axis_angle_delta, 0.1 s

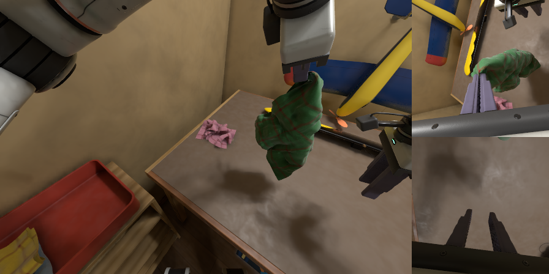R 318 -432 955, -10 -17 -98, 85 -53 0, 37. L 449 -197 1196, 47 -54 -70, -79 9 -61, 3. Base. Head 0 45. Camera 152 0 1306, 71 0 -71, 0 -100 0

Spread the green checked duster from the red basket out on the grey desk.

right position: -0.4 -0.4 0.0; rotation: -0.57 0.52 -0.63 0.8
left position: 0.6 -3.5 -0.4; rotation: -0.48 -0.73 -0.49 2.1; gripper: 0.4
head: 0.1 0.0
